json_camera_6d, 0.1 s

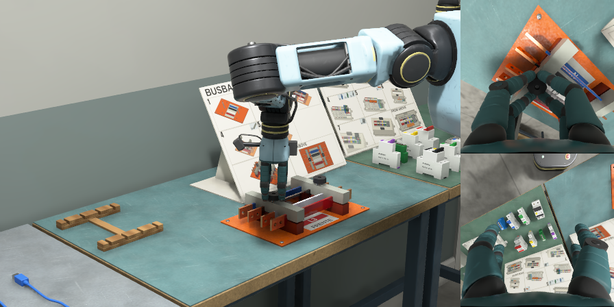R 550 -218 1948, 0 96 30, -94 10 -32, 112, tips 19 -66 131, 19 66 131, -19 66 131, -19 -66 131. L 97 89 1679, 0 96 29, 13 -29 95, 2, tips 19 8 130, 19 -10 131, -19 -8 130, -19 9 130. Base. Camera 1511, 0 -95 -30
{"right": {"position": [0.550, -0.218, 1.948], "rotation": [0.341, 0.277, -0.898, -0.940, 0.104, -0.324], "gripper": 0.112, "thumb": [0.019, -0.066, 0.131], "index": [0.019, 0.066, 0.131], "middle": [-0.019, 0.066, 0.131], "ring": [-0.019, -0.066, 0.131]}, "left": {"position": [0.097, 0.089, 1.679], "rotation": [-0.992, -0.038, 0.123, 0.129, -0.291, 0.948], "gripper": 0.002, "thumb": [0.019, 0.008, 0.130], "index": [0.019, -0.010, 0.131], "middle": [-0.019, -0.008, 0.130], "ring": [-0.019, 0.009, 0.130]}, "base": [0.000, 0.000, 0.000]}

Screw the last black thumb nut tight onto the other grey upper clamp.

{"right": {"position": [0.550, -0.218, 1.948], "rotation": [0.341, 0.277, -0.898, -0.940, 0.104, -0.325], "gripper": 0.112, "thumb": [0.019, -0.066, 0.131], "index": [0.019, 0.066, 0.131], "middle": [-0.019, 0.066, 0.131], "ring": [-0.019, -0.066, 0.131]}, "left": {"position": [0.096, 0.090, 1.680], "rotation": [-0.715, -0.210, 0.667, 0.700, -0.217, 0.681], "gripper": 0.000, "thumb": [0.018, 0.008, 0.130], "index": [0.019, -0.008, 0.130], "middle": [-0.019, -0.007, 0.130], "ring": [-0.019, 0.009, 0.130]}, "base": [0.000, 0.000, 0.000]}
